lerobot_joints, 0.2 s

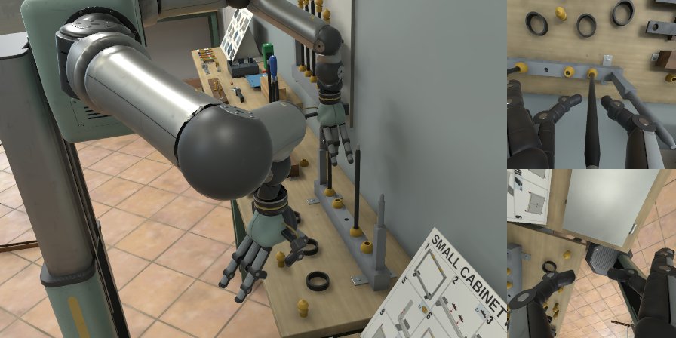R joints 81 69 -107 136 -73 -21 -48, 316 -296 999, 0 0 -100, -93 -37 0, 44, tips 0 -32 129, 23 96 135, 0 30 131, -23 102 129. L joints 91 25 -119 77 -62 7 54, 594 189 981, 0 -1 -100, 0 100 -1, 28, tips 0 24 144, 23 -100 131, 0 -22 147, -23 -99 133. Torso joints 910. Base. Camera 178 -1009 1618, 14 87 -48, 98 -20 -8
{"right_j1.pos": 80.8, "right_j2.pos": 69.1, "right_j3.pos": -107.5, "right_j4.pos": 135.6, "right_j5.pos": -73.3, "right_j6.pos": -20.7, "right_j7.pos": -47.9, "right_grip.pos": 35, "right_thumb_x.pos": 0.0, "right_thumb_y.pos": -31.8, "right_thumb_z.pos": 129.0, "right_index_x.pos": 23.0, "right_index_y.pos": 96.3, "right_index_z.pos": 134.6, "right_middle_x.pos": 0.0, "right_middle_y.pos": 29.5, "right_middle_z.pos": 130.9, "right_ring_x.pos": -23.0, "right_ring_y.pos": 102.2, "right_ring_z.pos": 129.3, "left_j1.pos": 91.2, "left_j2.pos": 25.2, "left_j3.pos": -118.7, "left_j4.pos": 77.1, "left_j5.pos": -62.2, "left_j6.pos": 7.5, "left_j7.pos": 53.6, "left_grip.pos": 22, "left_thumb_x.pos": 0.0, "left_thumb_y.pos": 23.5, "left_thumb_z.pos": 144.5, "left_index_x.pos": 23.0, "left_index_y.pos": -99.8, "left_index_z.pos": 131.5, "left_middle_x.pos": 0.0, "left_middle_y.pos": -21.9, "left_middle_z.pos": 146.9, "left_ring_x.pos": -23.0, "left_ring_y.pos": -98.8, "left_ring_z.pos": 132.6, "t1.pos": 910.2, "forward.pos": 0.0, "left.pos": 0.0, "turn_left.pos": 0.0}

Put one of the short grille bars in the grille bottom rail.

{"right_j1.pos": 80.8, "right_j2.pos": 69.1, "right_j3.pos": -107.5, "right_j4.pos": 135.6, "right_j5.pos": -73.3, "right_j6.pos": -20.7, "right_j7.pos": -47.9, "right_grip.pos": 35, "right_thumb_x.pos": 0.0, "right_thumb_y.pos": -32.0, "right_thumb_z.pos": 129.5, "right_index_x.pos": 23.0, "right_index_y.pos": 100.3, "right_index_z.pos": 130.7, "right_middle_x.pos": 0.0, "right_middle_y.pos": 30.1, "right_middle_z.pos": 130.7, "right_ring_x.pos": -23.0, "right_ring_y.pos": 101.8, "right_ring_z.pos": 129.9, "left_j1.pos": 91.1, "left_j2.pos": 25.2, "left_j3.pos": -118.7, "left_j4.pos": 77.0, "left_j5.pos": -62.1, "left_j6.pos": 7.4, "left_j7.pos": 53.6, "left_grip.pos": 22, "left_thumb_x.pos": 0.0, "left_thumb_y.pos": 23.0, "left_thumb_z.pos": 144.3, "left_index_x.pos": 23.0, "left_index_y.pos": -102.8, "left_index_z.pos": 129.5, "left_middle_x.pos": 0.0, "left_middle_y.pos": -21.8, "left_middle_z.pos": 146.9, "left_ring_x.pos": -23.0, "left_ring_y.pos": -102.8, "left_ring_z.pos": 128.6, "t1.pos": 910.1, "forward.pos": 0.1, "left.pos": -0.1, "turn_left.pos": 0.0}
